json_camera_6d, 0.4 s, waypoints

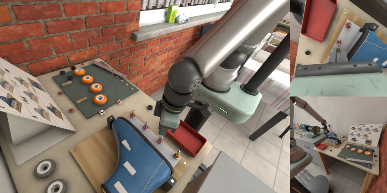R 59 112 481, -14 71 69, -20 66 -73, 11. Base. Camera 526, 14 -71 -69
{"arm": {"position": [0.059, 0.112, 0.481], "rotation": [0.969, 0.243, -0.050, -0.203, 0.658, -0.725], "gripper": 0.011}, "base": [0.000, 0.000, 0.000]}

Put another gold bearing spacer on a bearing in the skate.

{"arm": {"position": [0.063, 0.126, 0.488], "rotation": [0.969, 0.243, -0.051, -0.203, 0.658, -0.725], "gripper": 0.000}, "base": [0.000, 0.000, 0.000]}
